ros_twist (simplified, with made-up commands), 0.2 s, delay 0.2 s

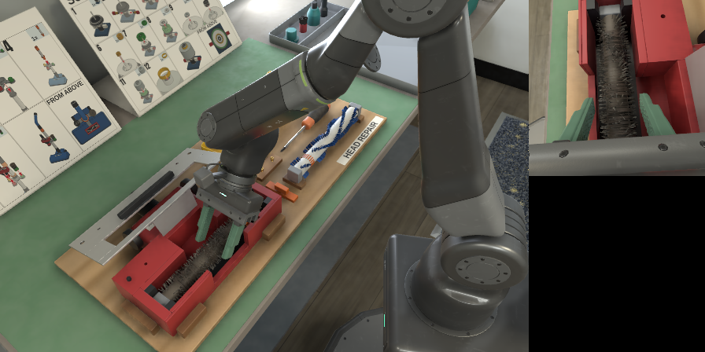R 504 15 926, 25 52 -82, 90 -44 0, 55. Base. Camera 306 434 1600, 15 -66 -74, -98 -19 -3

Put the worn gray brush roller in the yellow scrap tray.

twist: {linear: {x: -0.001, y: -0.002, z: -0.004}, angular: {x: 0.00, y: 0.00, z: 0.00}}
gripper: {position: 0.015}
cmd_vel: {linear: {x: 0.000, y: 0.000}, angular: {z: 0.00}}
